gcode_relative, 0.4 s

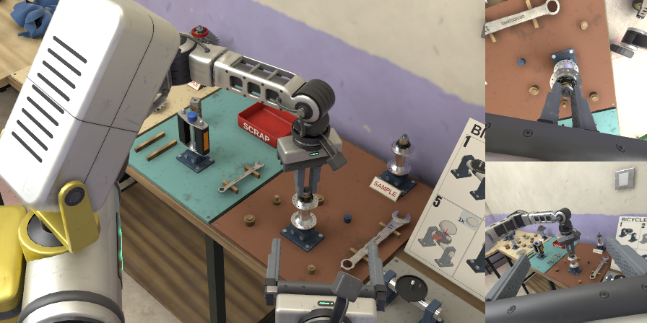R 373 -93 391, 25 97 -8, 97 -24 3, 110. L 451 281 141, 0 0 -100, -99 -12 0, 16. Base. Camera 188 -624 1035, 11 74 -66, 99 -16 -1

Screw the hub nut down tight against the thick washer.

T2 G91 G1 X0.0 Y0.0 Z0.0 A0.0 B0.0 C-51.5 S12.4
